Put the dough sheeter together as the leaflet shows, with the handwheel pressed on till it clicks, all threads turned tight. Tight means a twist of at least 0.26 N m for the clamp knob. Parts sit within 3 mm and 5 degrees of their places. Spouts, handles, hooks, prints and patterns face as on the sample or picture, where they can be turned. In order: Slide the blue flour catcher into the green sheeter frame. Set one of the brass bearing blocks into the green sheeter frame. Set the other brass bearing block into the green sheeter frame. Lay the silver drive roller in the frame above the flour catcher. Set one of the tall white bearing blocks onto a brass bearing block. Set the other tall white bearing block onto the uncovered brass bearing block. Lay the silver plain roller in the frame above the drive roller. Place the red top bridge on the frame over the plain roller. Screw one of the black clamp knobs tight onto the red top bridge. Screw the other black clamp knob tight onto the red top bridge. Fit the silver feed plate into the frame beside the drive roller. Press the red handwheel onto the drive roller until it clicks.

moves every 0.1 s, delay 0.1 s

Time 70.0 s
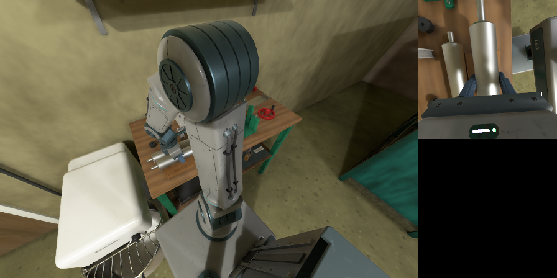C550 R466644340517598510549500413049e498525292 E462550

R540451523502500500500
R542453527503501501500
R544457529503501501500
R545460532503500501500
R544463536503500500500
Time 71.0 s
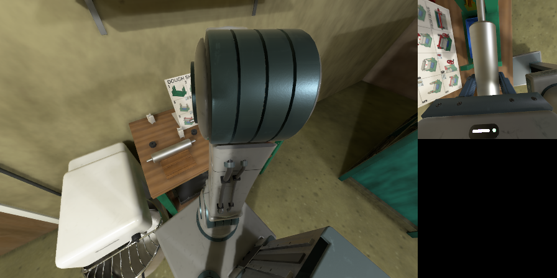C550 R510607376512598518549510413049e507524279 E462550

R532497554503500500500
R530504550504500501500
R527509538
R523511524e508507526
R516514512502500500500
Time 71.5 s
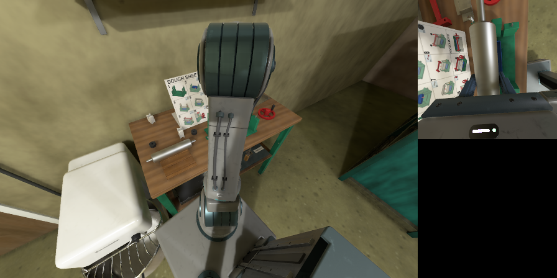C550 R526611401510597522549514414049e507527303 E462550

R511516505
R505515501
R501511500
R500506499
R499502499
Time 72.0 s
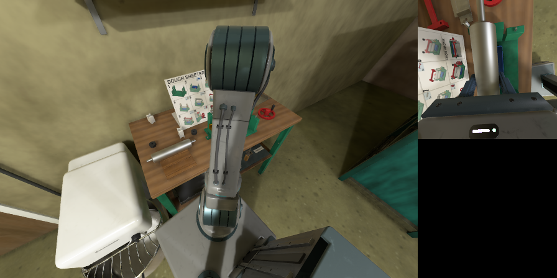C550 R531620403510597523549515414049e510529309 E462550

hold
hold
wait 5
R500495498
hold
hold
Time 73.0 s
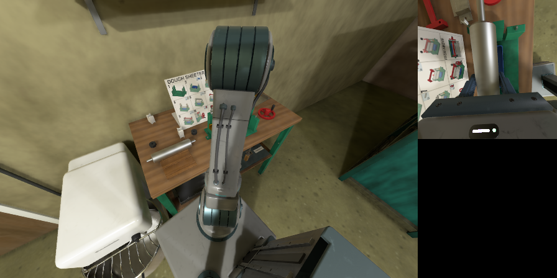C550 R531621403510597523549515414049e510529310 E462550

hold
R500500499
R499505499
R499514499
R499520499
R499522499
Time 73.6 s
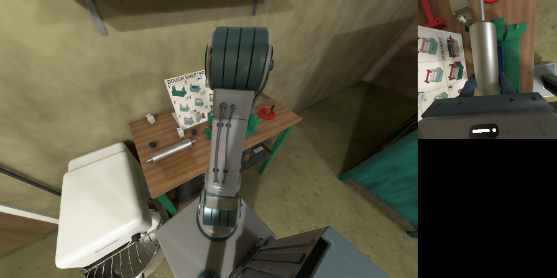C550 R530625403510597523549515414049e510530311 E462550

R499520499
R498515499
R499508499
R499502499500500500500
hold
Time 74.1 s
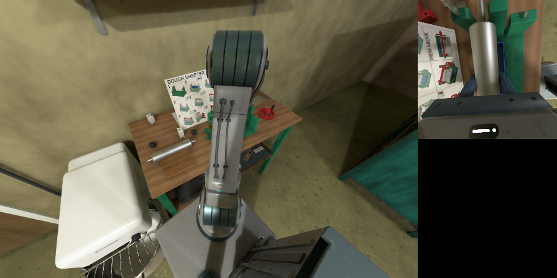C550 R530636403510597523549515414049e510532317 E462550

hold
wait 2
R500497499
R500499499
R500500499
R500500499
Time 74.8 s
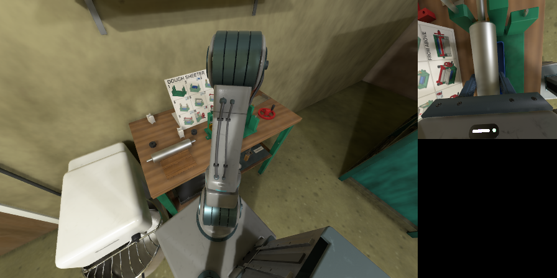C550 R530638403510597523549515414049e510532317 E462550

R500501499
R500501498
R500501498
R499501499500500500500
R499501499
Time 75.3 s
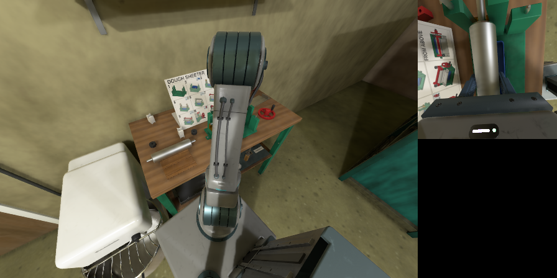C550 R530640403510597523549515414049e511533319 E462550

R499501499
R500501499
R500501499
R500501499
R500501499
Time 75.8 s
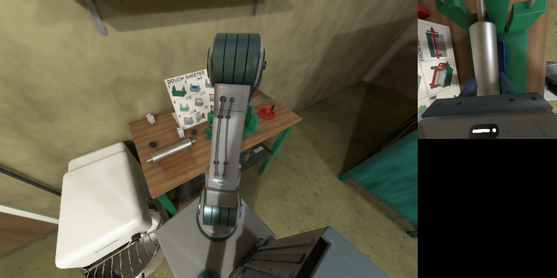C550 R530643403510597522549515414049e511534320 E462550

R500501499
R500501499
R500500499
R499499499
hold
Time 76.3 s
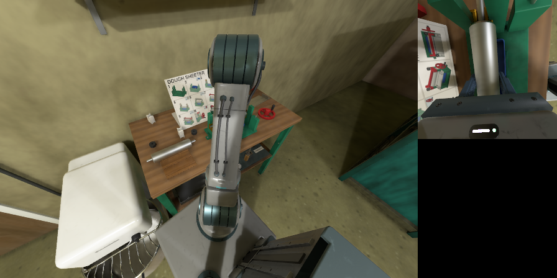C550 R530646403510597522548515414049e511535322 E462550

hold
hold
R500497499
R500498499
R500498499500499499500
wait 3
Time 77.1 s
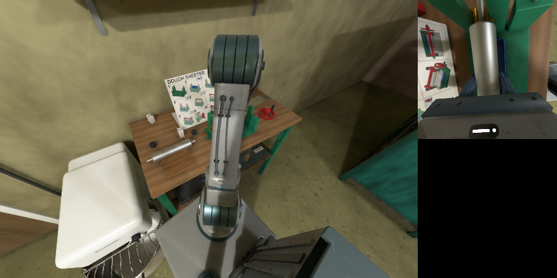C550 R530646403510597522549515414049e511535322 E462550

R501501499500500500515
hold
R500500499
R499500500
hold
hold
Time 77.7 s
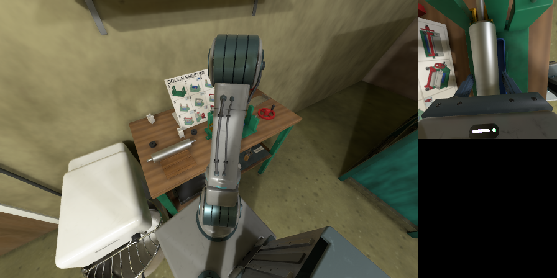C550 R530646404510597522549515414064e511535323 E462550

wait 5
R500500501
hold
R500500500
hold
R500498500
R500491500
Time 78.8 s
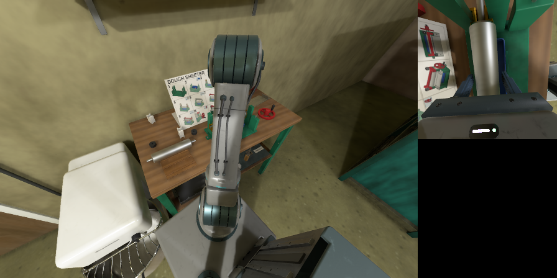C550 R530647404510597522549515414064e511535323 E462550

R500483500
R498475499
R493471499500501500500
R480468498500509502500
R467467497499518505500
